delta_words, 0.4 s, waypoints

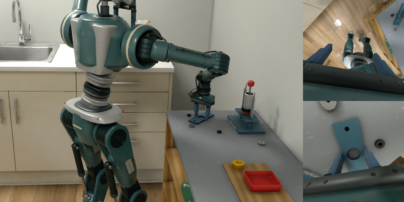R 283 792 1884, 0 100 0, -78 1 63, 53. L -120 356 1991, 0 100 0, 72 0 -69, 110. Base. Camera 1626, 1 36 93, 100 -4 0

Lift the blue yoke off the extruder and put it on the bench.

R down 2 tipaway 0 open 13 L right 0 B500500500
